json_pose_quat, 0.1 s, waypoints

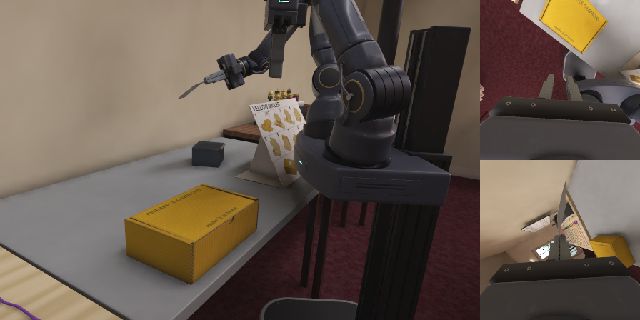R 463 -185 339, 75 60 -30, -42 7 -91, 0. L 291 310 387, 0 0 -100, 0 -100 0, 25. Base. Camera 350 937 396, 0 -96 -28, -100 -1 5
{"right": {"position": [0.463, -0.185, 0.339], "rotation": [0.569, -0.661, 0.460, -0.168], "gripper": 0.000}, "left": {"position": [0.291, 0.310, 0.387], "rotation": [0.001, -1.000, 0.002, -0.001], "gripper": 0.025}, "base": [0.000, 0.000, 0.000]}

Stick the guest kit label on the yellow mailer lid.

{"right": {"position": [0.475, -0.143, 0.346], "rotation": [0.568, -0.657, 0.465, -0.172]}, "left": {"position": [0.291, 0.311, 0.387], "rotation": [0.000, -1.000, 0.002, -0.001]}}
